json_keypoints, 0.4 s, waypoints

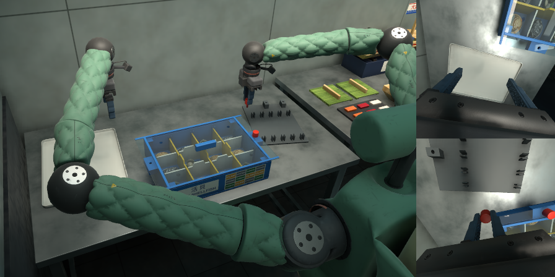R 772 -10 148, 0 0 -100, -100 0 0, 22. L 788 549 231, 0 0 -100, -100 3 0, 100. Base. Camera -316 689 929, 71 -34 -61, -41 -91 4
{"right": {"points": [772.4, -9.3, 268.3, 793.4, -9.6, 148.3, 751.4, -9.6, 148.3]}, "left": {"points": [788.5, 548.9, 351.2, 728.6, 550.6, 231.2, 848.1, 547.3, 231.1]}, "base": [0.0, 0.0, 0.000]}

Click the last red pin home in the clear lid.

{"right": {"points": [720.4, 138.1, 273.7, 730.4, 138.2, 153.7, 710.4, 138.2, 153.7]}, "left": {"points": [788.2, 548.9, 351.3, 728.3, 550.6, 231.3, 847.9, 547.3, 231.2]}}
